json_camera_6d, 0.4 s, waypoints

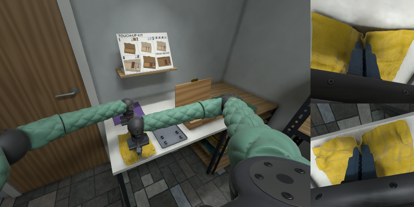R -92 284 725, 0 84 55, -92 22 -33, 2. L -172 184 882, 0 84 54, 92 -22 34, 2. Base. Head -35 32. Camera 682, 0 -84 -54
{"right": {"position": [-0.092, 0.284, 0.725], "rotation": [0.399, 0.500, -0.769, -0.917, 0.218, -0.334], "gripper": 0.002}, "left": {"position": [-0.172, 0.184, 0.882], "rotation": [-0.401, -0.499, 0.768, 0.916, -0.215, 0.339], "gripper": 0.002}, "base": [0.000, 0.000, 0.000], "head": [-0.611, 0.560]}

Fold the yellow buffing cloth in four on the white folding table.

{"right": {"position": [-0.106, 0.268, 0.698], "rotation": [0.399, 0.498, -0.770, -0.917, 0.219, -0.334], "gripper": 0.001}, "left": {"position": [-0.188, 0.167, 0.853], "rotation": [-0.402, -0.491, 0.773, 0.916, -0.213, 0.341], "gripper": 0.000}, "base": [0.000, 0.000, 0.000], "head": [-0.609, 0.560]}
